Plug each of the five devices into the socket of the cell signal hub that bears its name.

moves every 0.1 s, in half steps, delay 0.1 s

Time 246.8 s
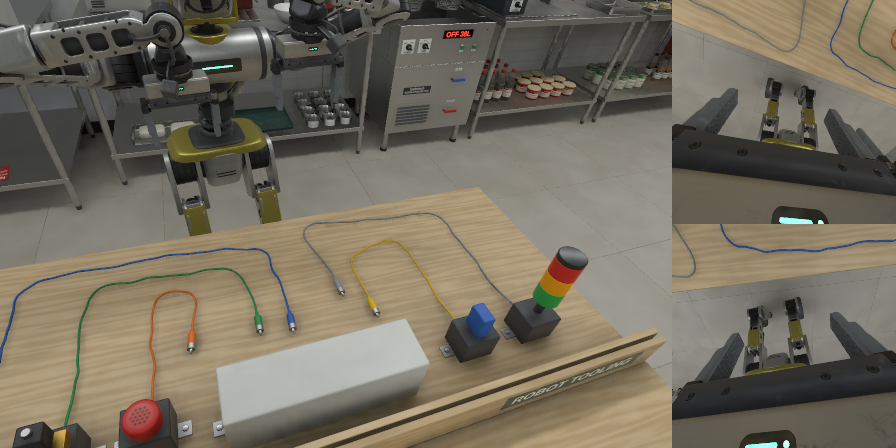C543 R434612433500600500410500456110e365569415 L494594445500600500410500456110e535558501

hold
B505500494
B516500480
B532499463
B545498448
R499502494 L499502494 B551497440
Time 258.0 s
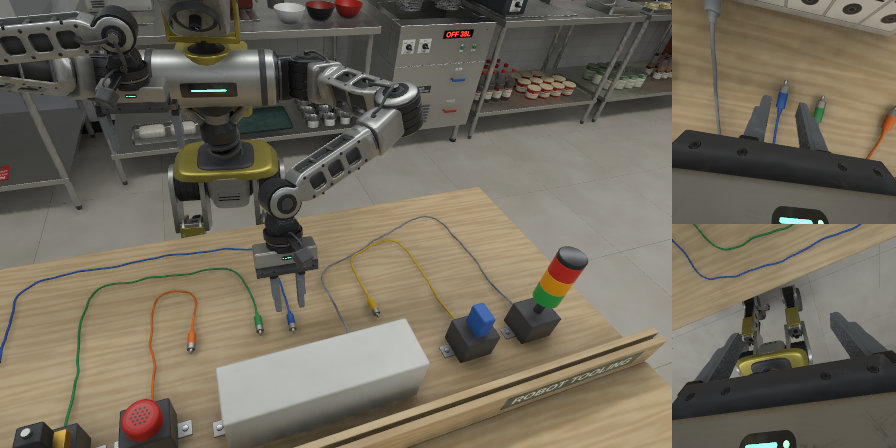C543 R417612423500600500402500481110e348566407 L492660367510594467404500472032e538587430

L502550495
L501532497
L500514500
hold
L500500500
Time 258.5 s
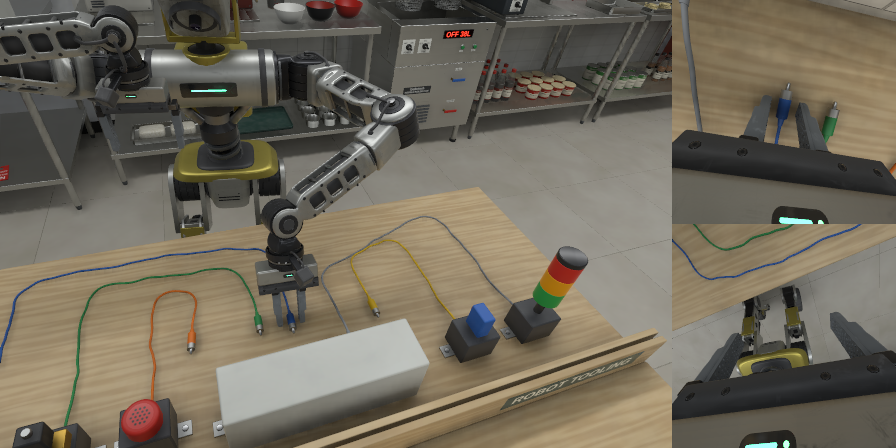C543 R417612423500600500402500481110e348566407 L492671366509594467404500473032e537593428

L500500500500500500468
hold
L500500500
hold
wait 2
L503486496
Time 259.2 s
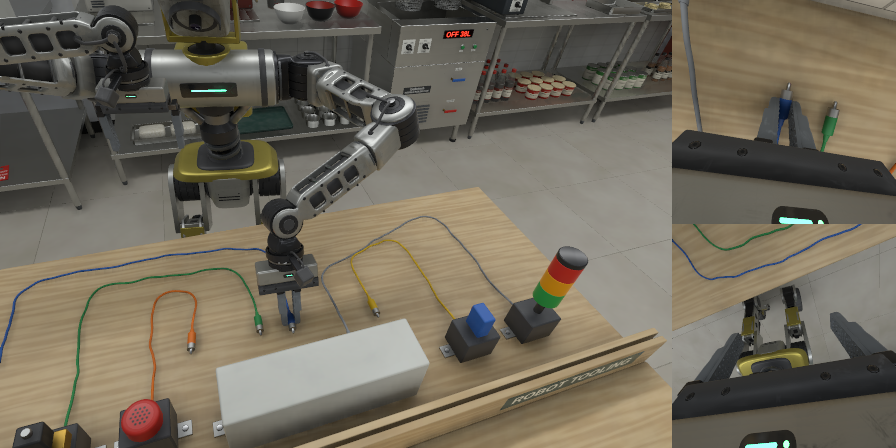C543 R417612423500600500402500481110e348566407 L492671366509594467404500473014e537593428

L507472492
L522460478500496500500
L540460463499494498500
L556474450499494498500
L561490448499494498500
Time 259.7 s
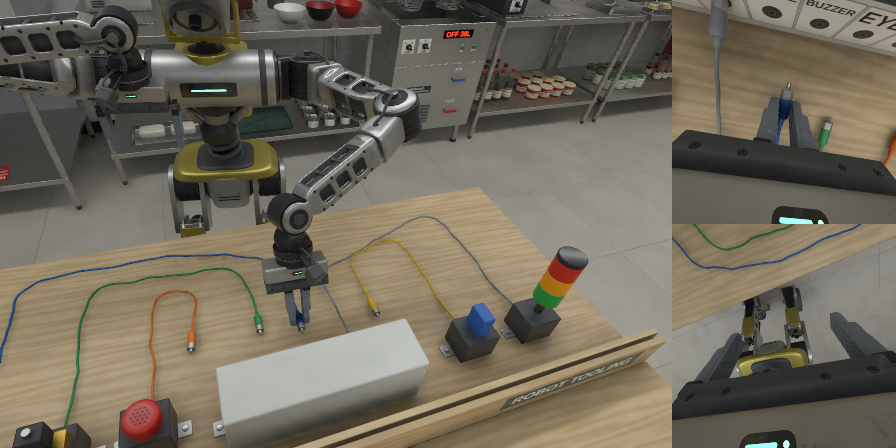C543 R417612423500600500402500481110e348566407 L498663360510594467405500470015e538590429

L550500457498494501500
L531502473
L516502488499498498500
hold
L500500500
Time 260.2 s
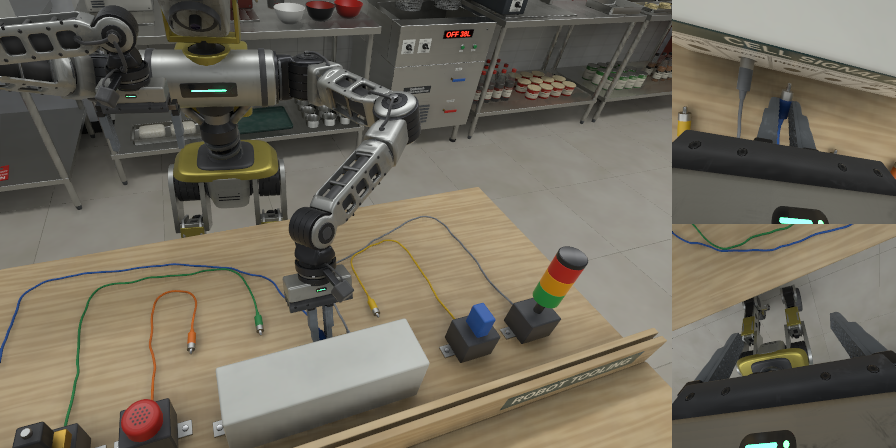C543 R417612423500600500402500481110e348566407 L508663352512593467406500467014e538591429

hold
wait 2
L500500500505500502500
L500498500509500505500
L500498500513500505500
L500498500514500506500
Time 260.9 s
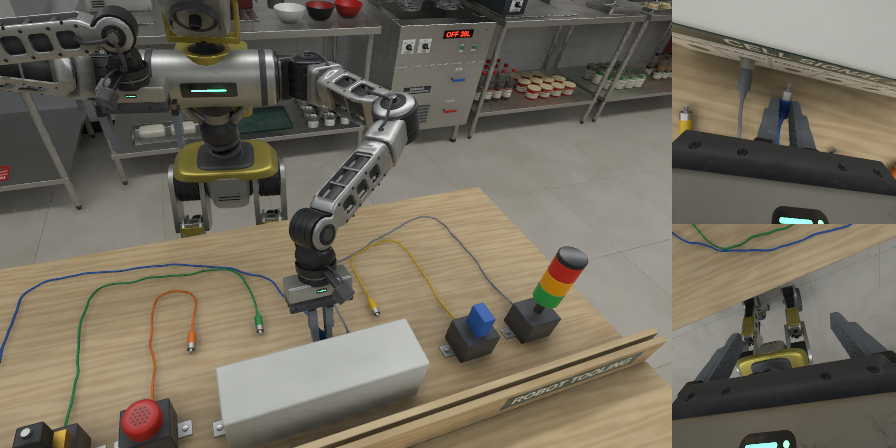C543 R417612423500600500402500481110e348566407 L508663352511595470406500467014e537591428

L498500501514500506500
L500500500512500505500
L502500490
L506500481
L506500481
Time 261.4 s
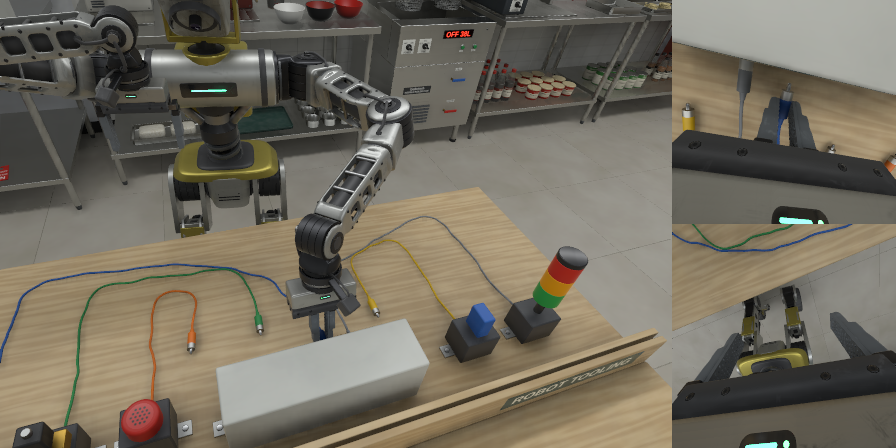C543 R417612423500600500402500481110e348566407 L508662351506598480406499467014e534593426

L506500486
L505500487
L505500484
L508500480497500499500
L508500476495500498500
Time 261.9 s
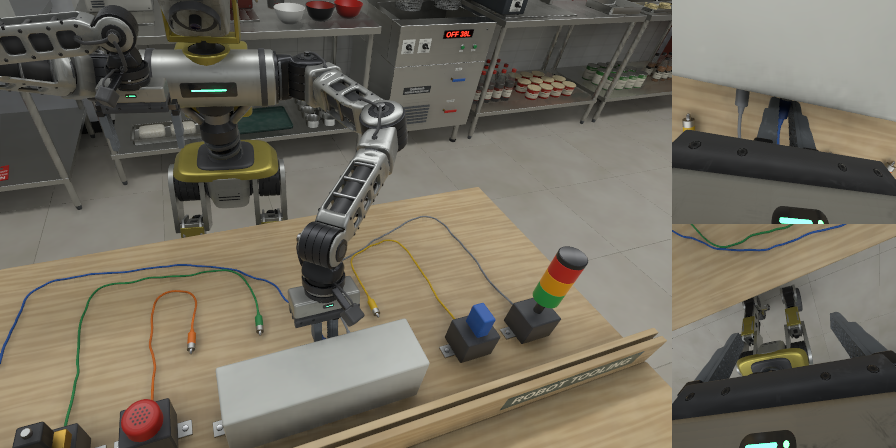C543 R417612423500600500402500481110e348566407 L509662348506598480406499467014e531594424

L511500472492500497500
L510500471
L512500470490500498500
hold
hold
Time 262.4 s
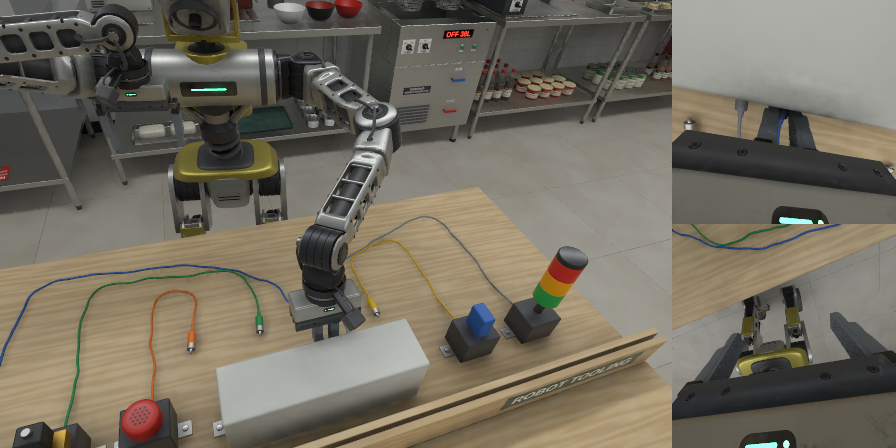C543 R417612424500600500402500481110e348566407 L510662346507598482406500467014e529595423

L508500480493500499500
L505498491496500500500
L501498497497500499500
L499498503
L499498503498500501500
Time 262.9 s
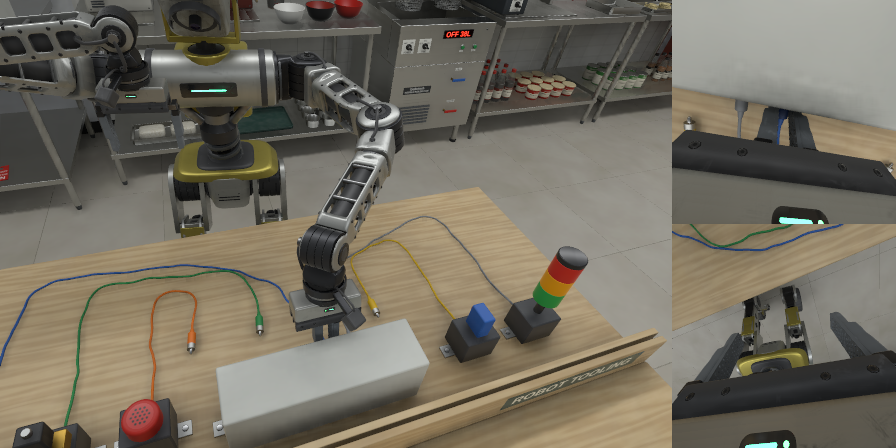C543 R417612423500600500402500481110e348566407 L510662346506598482406500467014e530594423

hold
hold
L499498503500500500518
hold
hold
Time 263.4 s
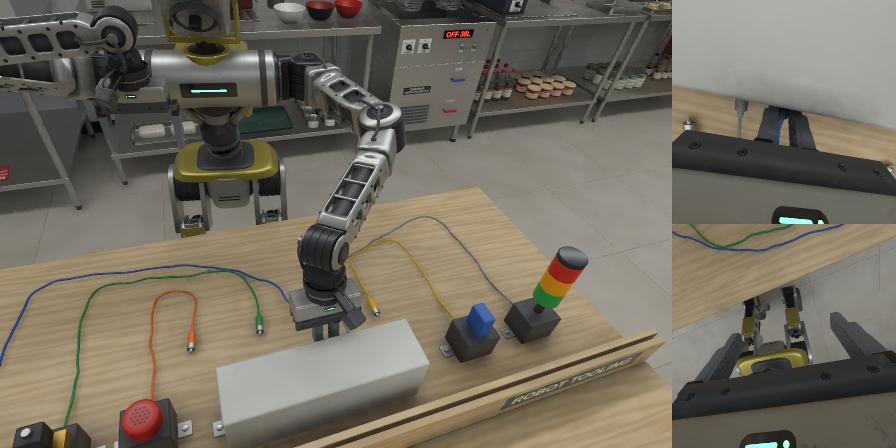C543 R417612423500600500402500481110e348566407 L510662347506598481406499467025e531594423

hold
hold
hold
L495486507e503486501
L485472514499500498500e509474509
L458470527495502498500e512468512
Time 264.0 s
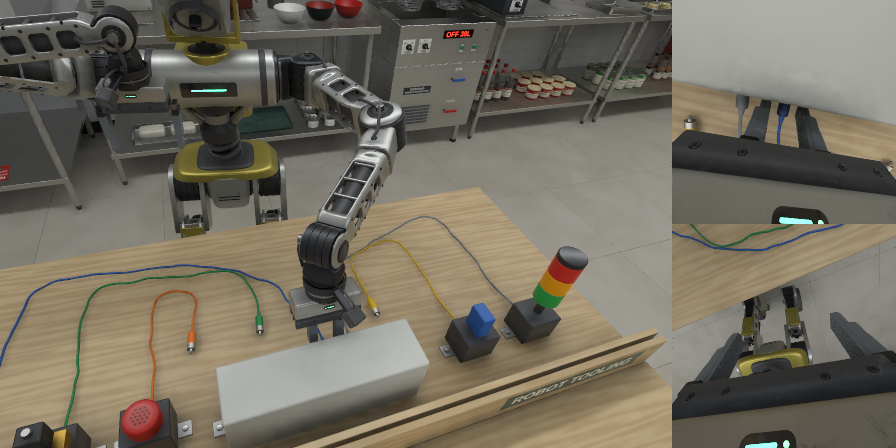C543 R417612423500600500402500481110e348565407 L509661347506598481406499467032e531593424

L431480541492504497500
L415490549489504496500
L408498550489504496500
L408504548491504495500
L412504543491502495500
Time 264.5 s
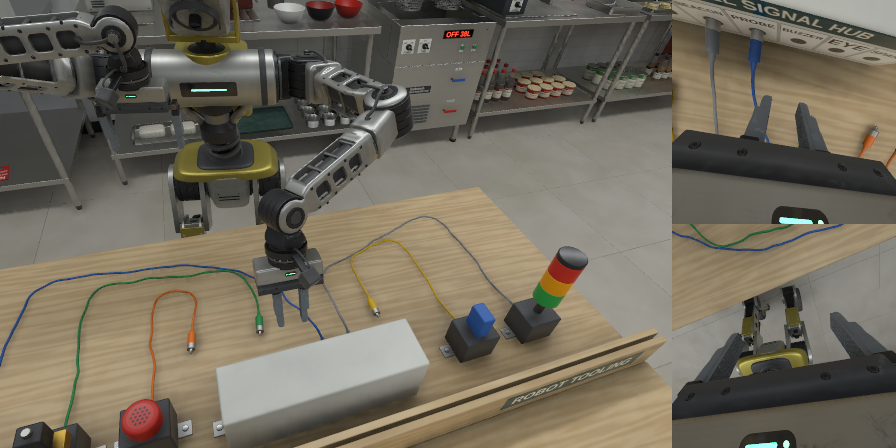C543 R417612423500600500402500481110e348565407 L494656356508596474405500469032e533586425

L433502535492502497500
L456502524496502500500
L478500511
L493500504500500500500
hold
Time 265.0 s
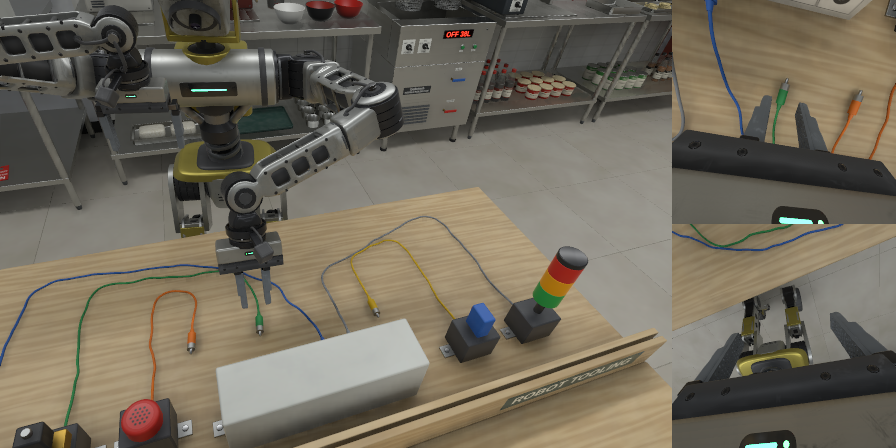C543 R417612423500600500402500481110e348565407 L476657366510594468404500471032e527584423

hold
L502514495500504500500
L505532491498510501500
L506552490500512500500
L507560492500510500500
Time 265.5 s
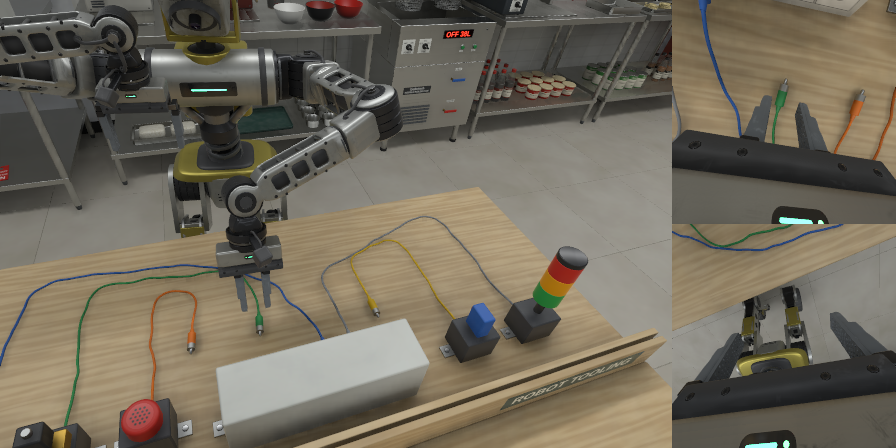C543 R417612423500600500402500481110e348565407 L476660365509594467403500475032e528586422

L502550495
L499532498
L500514500500502500500
hold
hold
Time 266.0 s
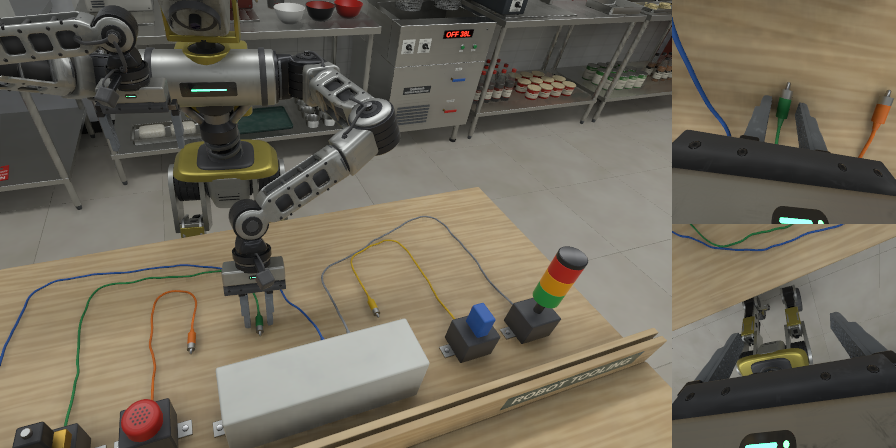C543 R417612423500600500402500481110e348565407 L477671364507594467402500480032e527592421

L500500500500500500468
hold
hold
hold
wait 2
L501482497500498500500
